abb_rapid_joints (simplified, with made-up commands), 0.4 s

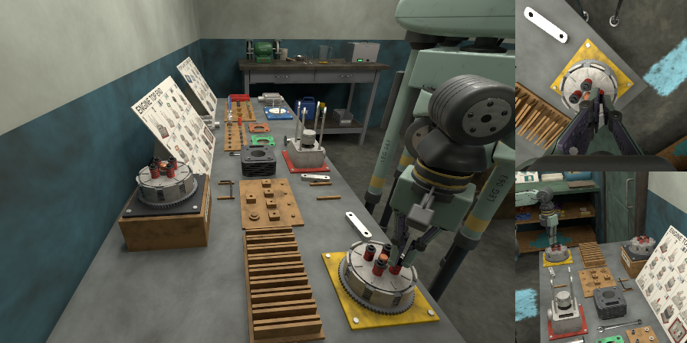R joints -83 100 68 135 -112 -98 118, 530 69 105, 0 0 -100, -11 99 0, 5. Torso joints 595. Base. Camera 903 116 431, -58 -64 -51, -75 67 1
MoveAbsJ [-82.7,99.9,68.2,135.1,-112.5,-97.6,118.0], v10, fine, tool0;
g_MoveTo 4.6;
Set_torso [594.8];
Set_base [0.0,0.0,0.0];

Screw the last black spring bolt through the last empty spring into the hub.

MoveAbsJ [-81.3,96.5,67.1,134.9,-111.2,-100.9,142.8], v40, fine, tool0;
g_MoveTo 0.0;
Set_base [-0.1,0.0,0.0];
